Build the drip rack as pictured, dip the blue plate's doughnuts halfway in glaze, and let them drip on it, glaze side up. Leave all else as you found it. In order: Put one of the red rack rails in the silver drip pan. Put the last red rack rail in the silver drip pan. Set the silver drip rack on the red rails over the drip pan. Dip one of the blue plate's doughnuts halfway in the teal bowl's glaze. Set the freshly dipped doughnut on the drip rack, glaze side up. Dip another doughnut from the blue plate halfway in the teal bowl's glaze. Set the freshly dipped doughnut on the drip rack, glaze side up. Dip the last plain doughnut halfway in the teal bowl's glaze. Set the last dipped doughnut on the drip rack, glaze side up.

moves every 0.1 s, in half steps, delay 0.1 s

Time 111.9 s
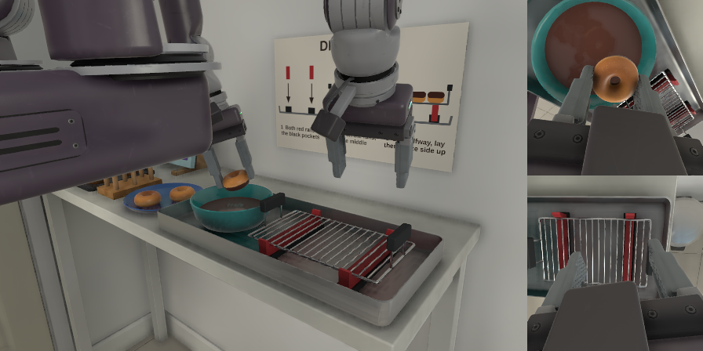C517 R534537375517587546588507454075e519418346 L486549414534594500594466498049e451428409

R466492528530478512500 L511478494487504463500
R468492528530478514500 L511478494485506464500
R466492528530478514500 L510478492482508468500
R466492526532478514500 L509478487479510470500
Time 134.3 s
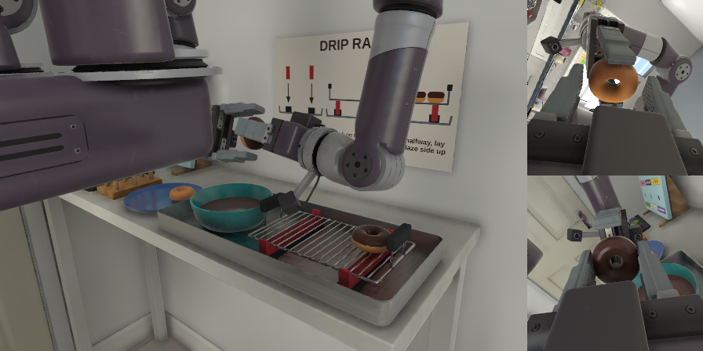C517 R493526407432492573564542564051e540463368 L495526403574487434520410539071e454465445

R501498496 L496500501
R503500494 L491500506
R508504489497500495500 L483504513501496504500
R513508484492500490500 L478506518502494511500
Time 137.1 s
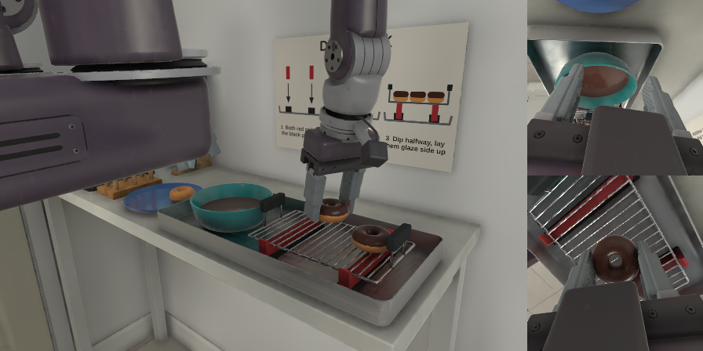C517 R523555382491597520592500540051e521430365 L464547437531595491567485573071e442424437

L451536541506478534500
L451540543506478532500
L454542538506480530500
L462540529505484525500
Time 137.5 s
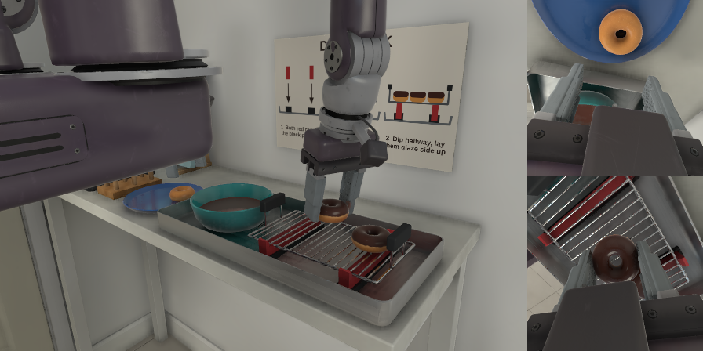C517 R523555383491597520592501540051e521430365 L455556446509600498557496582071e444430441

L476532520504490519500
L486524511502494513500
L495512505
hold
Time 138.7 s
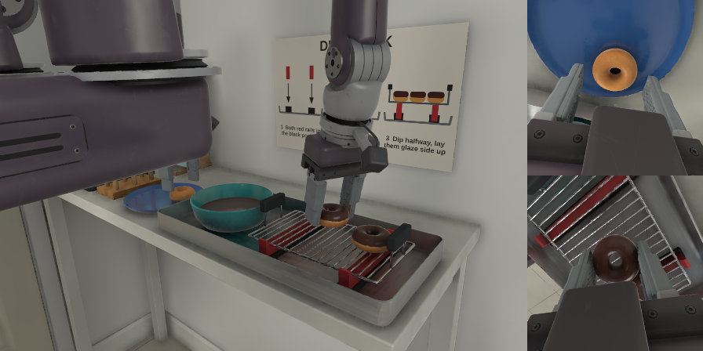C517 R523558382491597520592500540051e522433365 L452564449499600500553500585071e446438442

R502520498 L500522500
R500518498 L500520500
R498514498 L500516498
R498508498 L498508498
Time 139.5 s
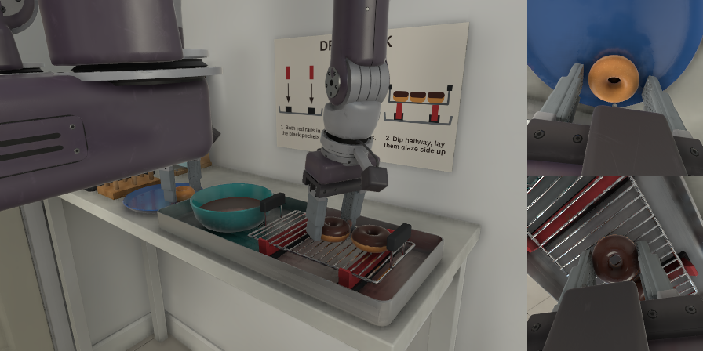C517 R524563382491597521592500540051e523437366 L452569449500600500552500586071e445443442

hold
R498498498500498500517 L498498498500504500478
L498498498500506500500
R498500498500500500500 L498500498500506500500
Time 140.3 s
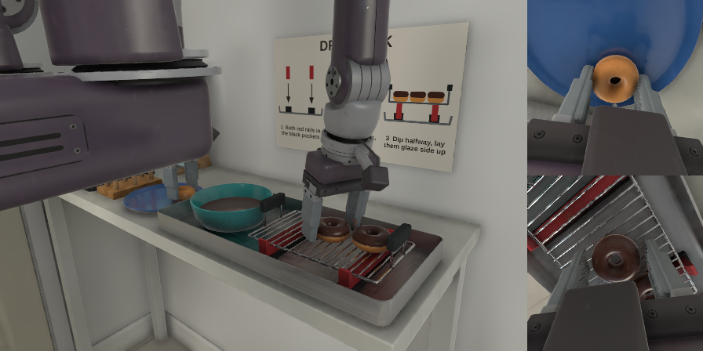C517 R524562382491597520592500540068e523436365 L452568449500600500556500583049e445442442

R501470494 L509456485500502500500
R502458492 L519448475500506500500
R501448494 L529448467500510500500
R499446496 L534456460500518500500
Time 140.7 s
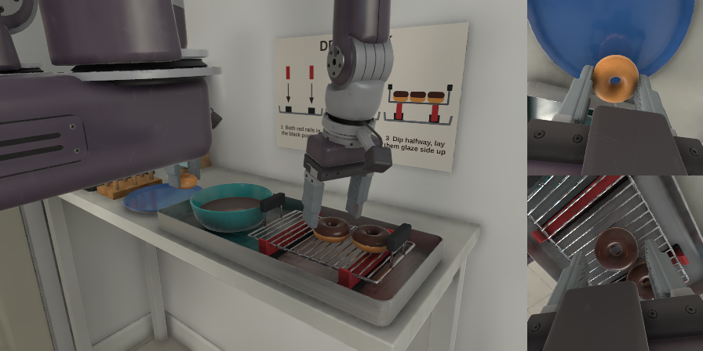C517 R524553381491597521592500540068e522428363 L456558445500600501559499581049e449432438

R498452498 L537468454500526500500
R498464500 L537480454500534500500
R498478500 L535490456498536500500
R498488500 L530496461498534500500
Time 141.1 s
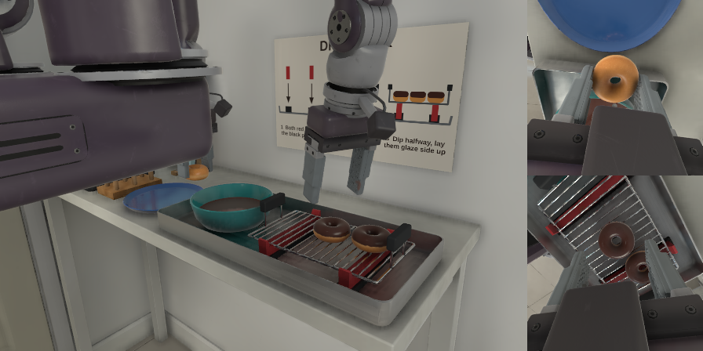C517 R524546381491598520592500540068e520421362 L464553436500600501575499566049e456427430

L527500467498530500500
L525500468498528500500
L530500463498530500500
Re498502498 L533498457498534500500e523502464
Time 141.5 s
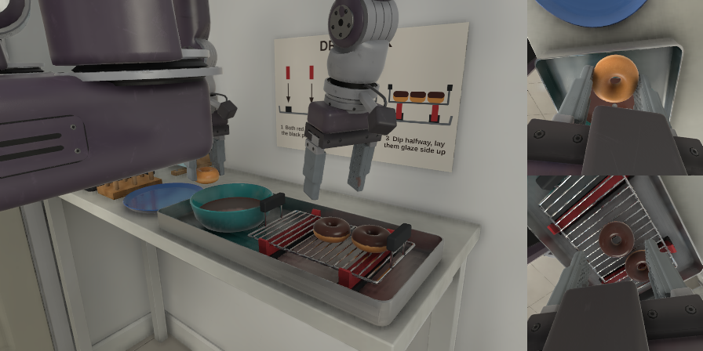C517 R524545381491597520592500540068e520420362 L470553429500600501588499548049e461427424

L537498456498538500500
L533504456498540500500
L530508459496540501500
L529516465496538501500
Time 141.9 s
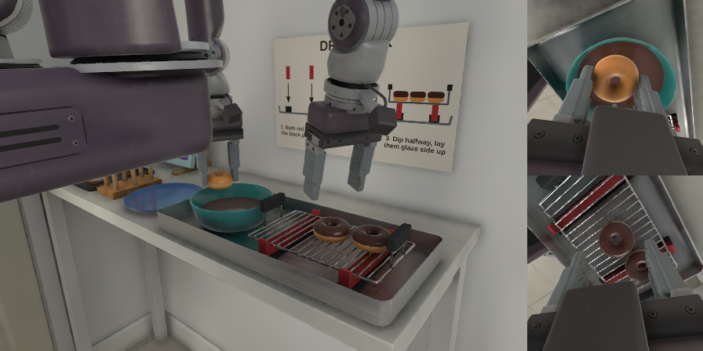C517 R524545381491597520592500540068e520421362 L478553420500600502598499522049e466428415

L524522470496534501500
L517524475498528500500
L509520483498520498500
L504512491498514498500
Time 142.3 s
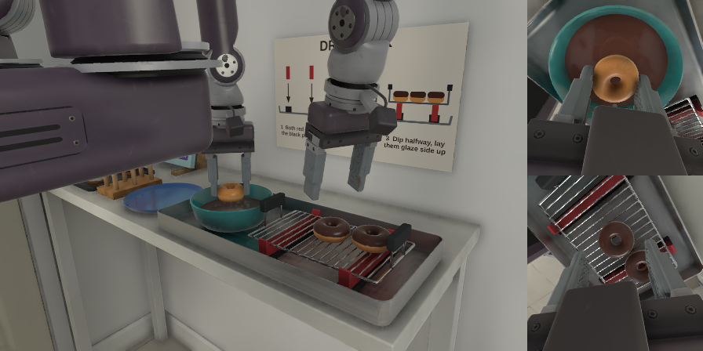C517 R524545381491597520592500540068e520421362 L483558415500600500600500501049e470433412

L501504496
hold
hold
hold
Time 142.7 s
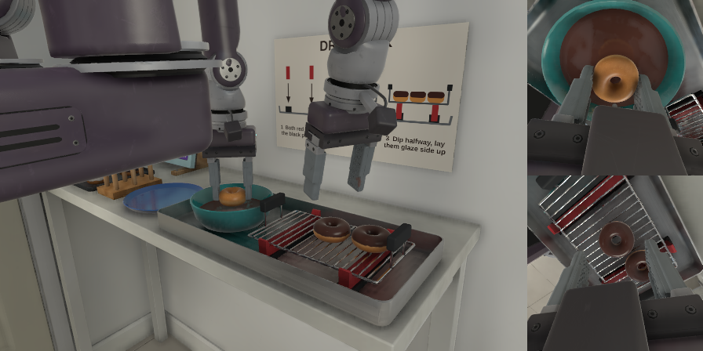C517 R524545381491597520592500540068e520421362 L483559415500600500600500498049e471433412

hold
hold
L496498499
hold
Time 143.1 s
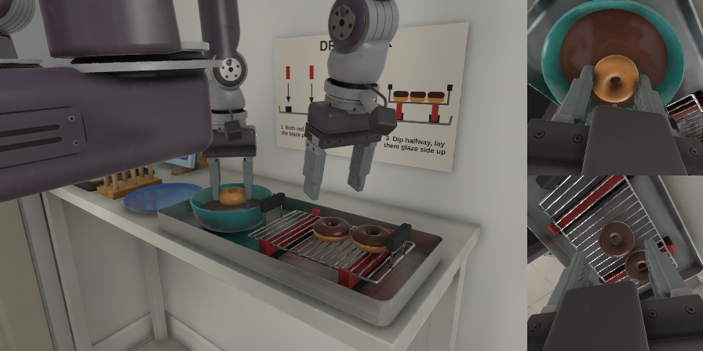C517 R524545381491597520592500540068e520421362 L483559415500600500600500498049e471433412

hold
R496500499500500500508
L498500500
R498498500 L498502500
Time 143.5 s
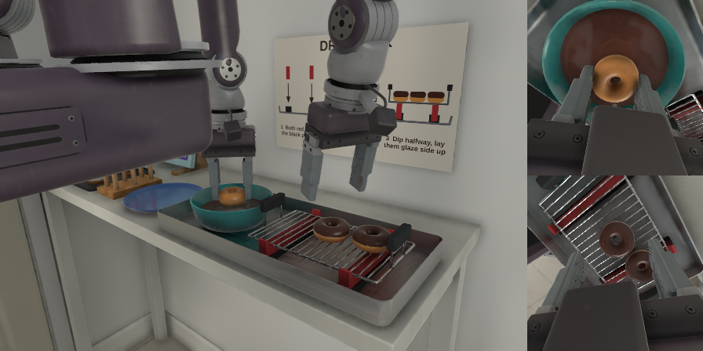C517 R524545381491597520592500540076e520421362 L483559415500600500600500499049e471433412

L496508499
L496512499
L496516499502500500500
L496518499
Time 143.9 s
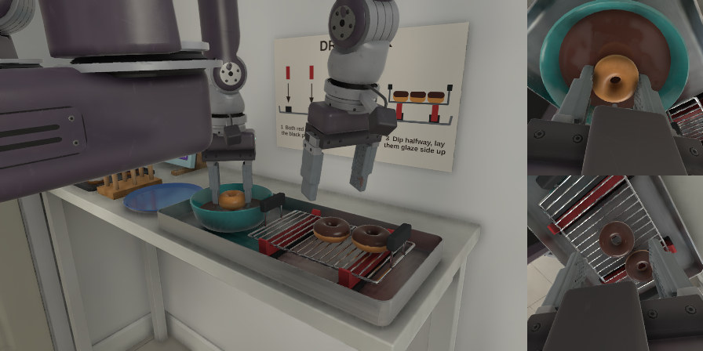C517 R524545381491597520592500540076e520421362 L483561415500600500600500499049e472436412

L496518499
L498516500
L498510500
L498506500
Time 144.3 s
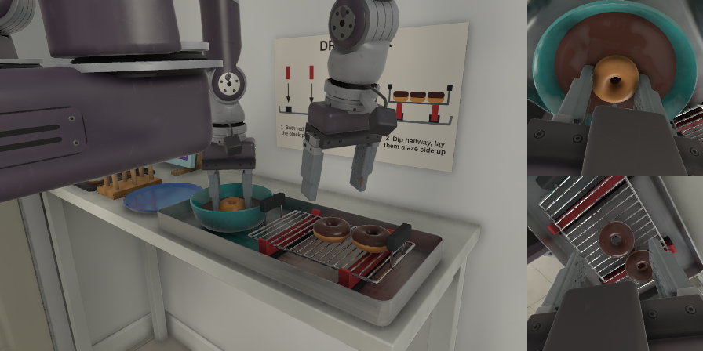C517 R524545381491597520592500540076e520421362 L483565415500600500600500499049e474439412

hold
hold
hold
hold
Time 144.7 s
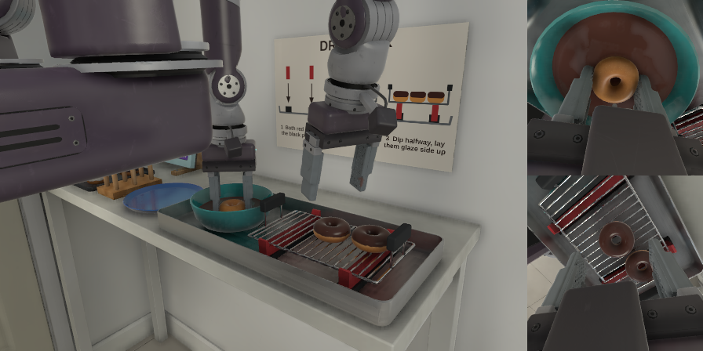C517 R524545381491597520592500540076e520421362 L483565415500600500600500499049e474440413

L496494499
L496490499
L498482500504500501500
L500472502508500500500
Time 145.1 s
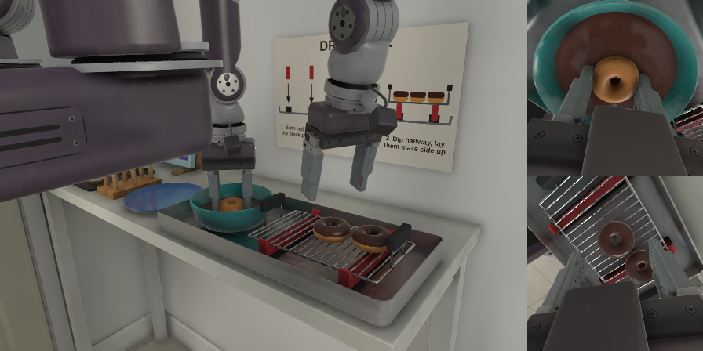C517 R524545381491597520592500540076e520421362 L483564415500600500600500499049e473438412

L499464504513502494500
L497460504516502491500
Re509498508 L498462500511502484500e471480480
L500468498502502478500
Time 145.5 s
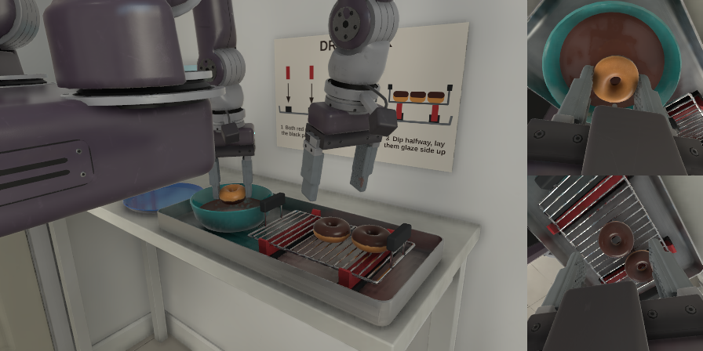C517 R524545381491597520592500540076e519421361 L483556415505600508600495497049e465431407

L505478493489504471500
R498500502 L502482490482506468500
R493494503504500503500 L498482489477508469500e442498523
R491492504507500505500 L502482490477508471500e483494535
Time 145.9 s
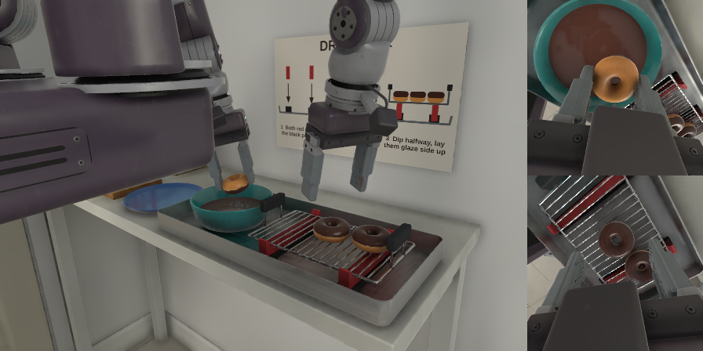C517 R523545381490597521592501540076e520421362 L484551413524597497597476495049e448431407

R490492510512500512500 L515484497478506465500
R485490513517500520500 L515486499478506465500
R479480516524500525500 L508478491477508469500
R474478517525502527500 L504478489477508469500
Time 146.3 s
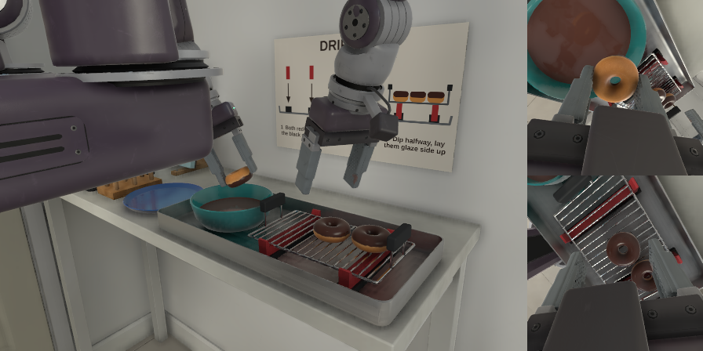C517 R521543384478592532591508541076e525421359 L488548413545587481588453497049e445431415

R472478517527502530500 L505478487477506469500
R474476519527500530500 L509478487477506471500
R474478519529500530500 L511478488477508471500
R474478519529500530500 L510476490477508469500
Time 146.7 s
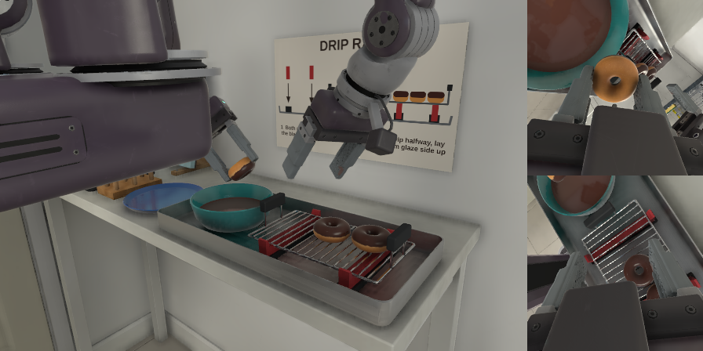C517 R516538388460578548588519543076e531425355 L490543410561571465576435501049e443435422

R474480519527500530500 L508476489477506469500
R474480519527500530500 L506476489477506469500
R472482519529500530500 L507474487477508469500
R474484519529502530500 L508474489477508471500
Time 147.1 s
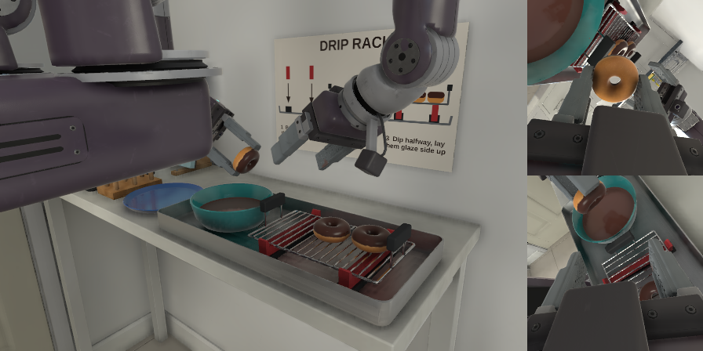C517 R511534392445557561583529548076e537433353 L492538408572550452561421510049e442442430

R474486519526500532500 L508474489477508471500
R474484517527500530500 L506474489477506469500
R474484517527500530500 L504474491477506469500
R474482517527502530500 L504474491477508469500
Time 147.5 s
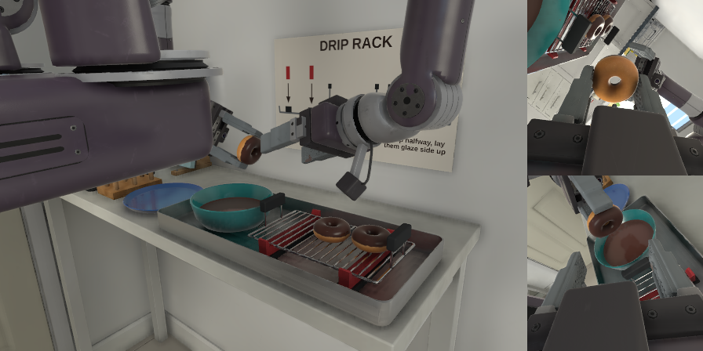C517 R506531396435531570576537554076e543445354 L493533406577525442544413521049e442451435

R474482517527502530500 L504472491477508469500
R477484516527502530500 L504474491477508471500
R479486514525500527500 L503476493479506473500
R481486513522500523500 L501480494482504476500
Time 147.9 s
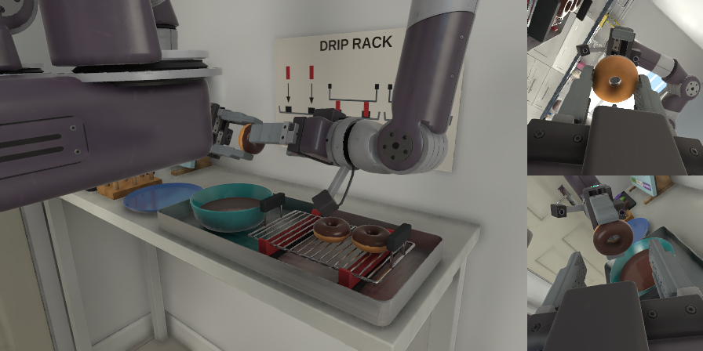C517 R501528399432503573567541561076e545458358 L495528404576499435527410533049e444461437

R486490508515500515500 L499484496487504483500
R489494504508502510500 L498488498492502488500
R494496501505502505500 L498494498
R496496499502500502500 L498498498498500498500
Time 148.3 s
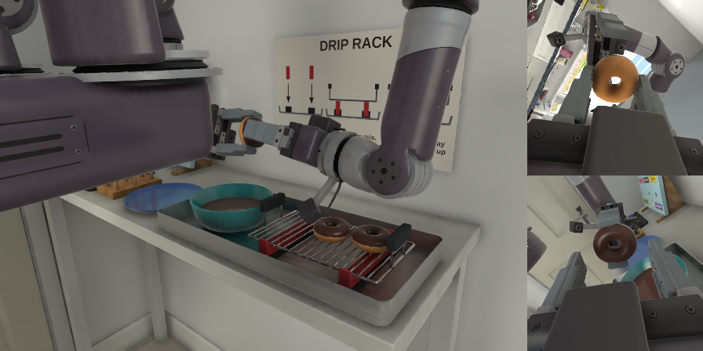C517 R499527400432492573564542564076e545464360 L495526404575488434520410539049e446465438

hold
hold
R495498503
R493498507
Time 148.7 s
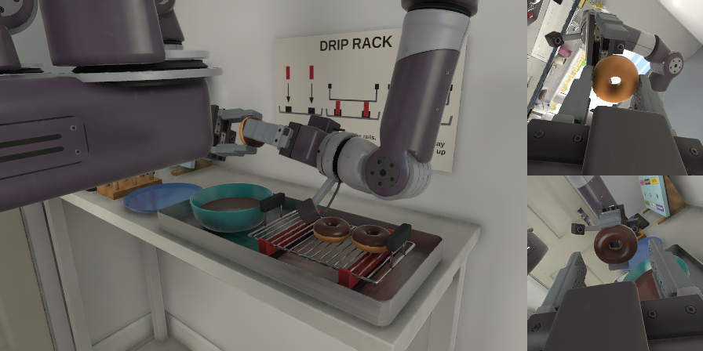C517 R499527401432492573564542564076e545464361 L495526404575488434520410539049e446465438

R488496512e498500508 Le491502492
R483496515
R478496518
R478496518
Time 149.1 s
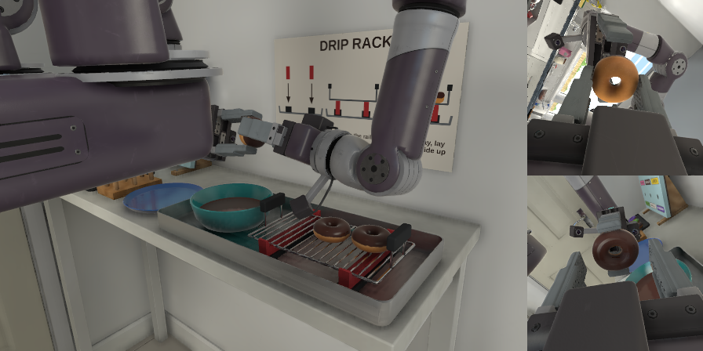C517 R496526404432492573564542564076e543463365 L495526404575488434520410539049e445465436

R482496517
R485496513
R490498508
R493498505
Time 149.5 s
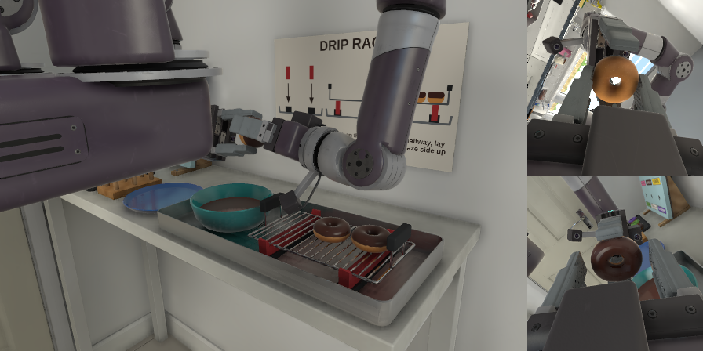C517 R493526407432492573564542564076e541463369 L495526404575488434520410539049e445465436

hold
hold
hold
R500498498500500500475 L498498498
